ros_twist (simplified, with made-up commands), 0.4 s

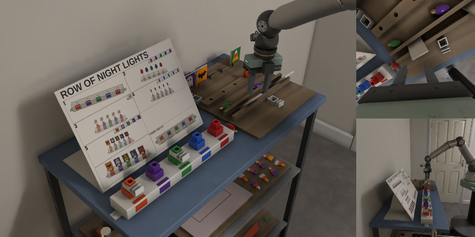R 589 -122 974, 3 7 -100, -81 -58 -7, 44. Base. Camera 493 1015 1703, 24 -76 -61, -95 -30 0

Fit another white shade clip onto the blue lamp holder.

twist: {linear: {x: -0.091, y: -0.175, z: -0.069}, angular: {x: -0.12, y: 0.03, z: 0.67}}
gripper: {position: 0.041}
cmd_vel: {linear: {x: 0.000, y: 0.000}, angular: {z: 0.000}}
